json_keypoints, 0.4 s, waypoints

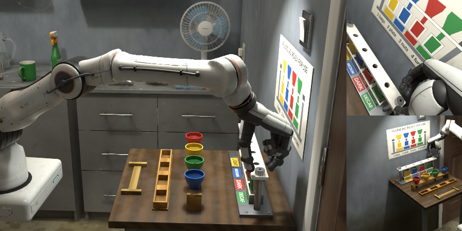R 844 -101 150, -1 -1 -100, 86 50 -1, 39, tips 22 39 177, 34 103 178, 9 94 178, -14 57 94, -30 55 85. Base. Camera 754 -1206 694, -12 93 -35, 99 13 1
{"arm": {"points": [845.8, -100.2, 270.1, 819.1, -116.0, 150.5, 869.6, -86.4, 149.6], "thumb": [21.6, 38.6, 176.7], "index": [33.6, 102.8, 178.1], "middle": [8.5, 94.1, 178.1], "ring": [-14.1, 56.8, 93.5], "little": [-30.0, 55.4, 84.9]}, "base": [0.0, 0.0, 0.000]}

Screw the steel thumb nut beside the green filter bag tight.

{"arm": {"points": [845.9, -100.8, 262.6, 821.9, -115.0, 142.9, 868.0, -88.3, 142.3], "thumb": [21.2, 38.9, 176.4], "index": [33.5, 95.4, 177.9], "middle": [9.5, 93.9, 178.0], "ring": [-14.1, 56.9, 94.3], "little": [-29.8, 55.4, 83.9]}, "base": [0.0, 0.2, 0.001]}
